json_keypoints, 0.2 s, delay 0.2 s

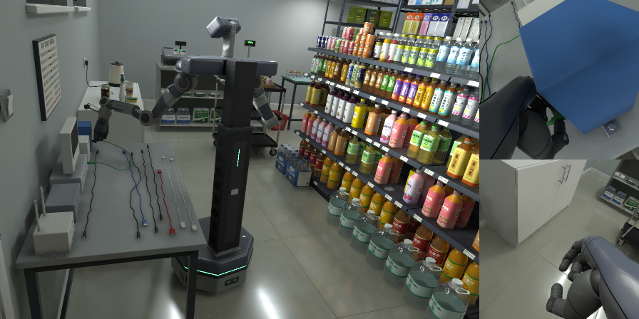R 439 -275 158, 0 34 -94, 100 -1 0, 10, tips 17 29 106, 17 65 108, 6 43 74, -10 40 66, -21 39 60. L 374 618 31, 10 21 -97, 95 -30 3, 0, tips 17 -37 106, 18 -57 108, 6 -45 63, -10 -43 56, -22 -42 51. Base. Camera -1601 977 752, 76 -53 -37, -53 -84 10
{"right": {"points": [438.9, -316.8, 270.2, 424.5, -275.4, 157.5, 454.3, -275.5, 157.6], "thumb": [17.2, 29.4, 106.3], "index": [17.5, 65.0, 107.7], "middle": [6.2, 43.4, 74.1], "ring": [-9.8, 39.9, 66.1], "little": [-21.1, 39.4, 59.6]}, "left": {"points": [363.0, 592.9, 148.3, 384.0, 614.7, 31.7, 364.9, 620.7, 31.2], "thumb": [17.3, -37.2, 105.8], "index": [18.4, -56.6, 108.4], "middle": [6.3, -45.0, 62.9], "ring": [-9.8, -43.0, 56.1], "little": [-21.7, -41.8, 50.9]}, "base": [0.0, 0.0, 0.000]}

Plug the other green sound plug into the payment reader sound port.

{"right": {"points": [439.4, -314.5, 270.7, 424.9, -273.5, 157.9, 454.9, -273.6, 157.9], "thumb": [18.0, 28.7, 107.1], "index": [17.1, 65.4, 107.7], "middle": [6.2, 43.5, 74.4], "ring": [-9.9, 40.2, 65.5], "little": [-20.8, 39.4, 59.6]}, "left": {"points": [362.4, 591.2, 148.6, 384.2, 613.6, 32.3, 365.2, 619.7, 31.6], "thumb": [22.9, -64.0, 85.5], "index": [25.6, -29.7, 85.7], "middle": [6.3, -44.3, 62.7], "ring": [-10.1, -43.3, 55.5], "little": [-21.3, -41.8, 51.0]}}
